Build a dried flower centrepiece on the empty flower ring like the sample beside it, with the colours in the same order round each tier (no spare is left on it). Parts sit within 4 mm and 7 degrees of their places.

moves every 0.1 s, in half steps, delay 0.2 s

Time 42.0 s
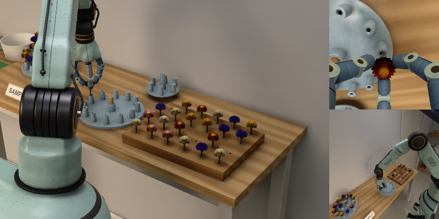C530 R437701644500600506477494597027t500478646i518510647m481511646e442582573

R500504500t500498500i502501500m498501500
Rt500496500i504502500m496502500
Rt500496500i504503500m496502500
Ri504503500m497502500
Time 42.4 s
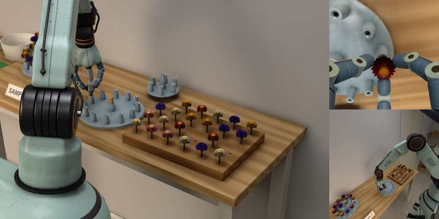C530 R437704644500600506477494597030t500476646i520510647m480511646e442583575

hold
R500490500m499501500
R500474500499500498500
R508462489
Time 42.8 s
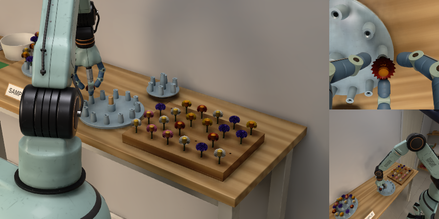C530 R437704644500600506477494597039t500473646i524513647m477513646e442583575

R522460469498500501500
R540468445498502501500
R554480426497506499500
R561488417496506500500
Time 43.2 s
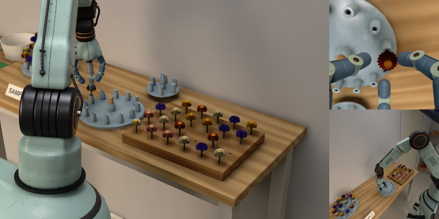C530 R439697641501600506477495597039t500472646i524514647m476514646e442580570

R564492414496506500500
R565494413497508499500
R564494411497508499500
R563494412496506500500
